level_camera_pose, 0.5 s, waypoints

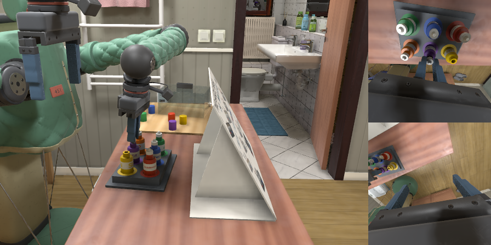R -220 135 574, 0 100 0, -19 0 -98, 110. L -138 347 861, -10 99 3, -24 0 -97, 16. Camera 453, 0 34 94, 100 -1 0
R445534393500600500481500402110 L465587465490599503476500403016

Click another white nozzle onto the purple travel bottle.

R445534394 L466590465491600502476500403000
